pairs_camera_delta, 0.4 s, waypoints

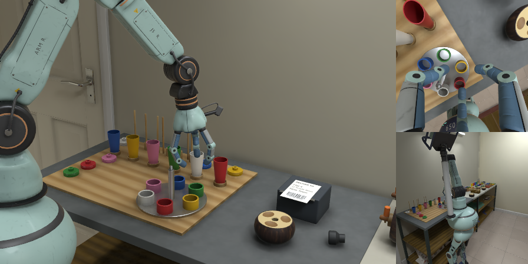R -7 72 1303, 15 93 33, -9 35 -93, 56, tips 0 -36 147, 31 18 146, -31 18 147. Base. Camera 683, 1 -94 -35

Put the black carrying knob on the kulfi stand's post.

position x=+143 y=+24 z=-67 rotation rx=-2.4 ry=-2.0 rz=-8.7 grip=+1 thumb thumb_x=+0 thumb_y=+0 thumb_z=+0 index index_x=+0 index_y=+0 index_z=+0 middle middle_x=+0 middle_y=+0 middle_z=+0 | base forward=+0 left=+0 turn_left=+0.0
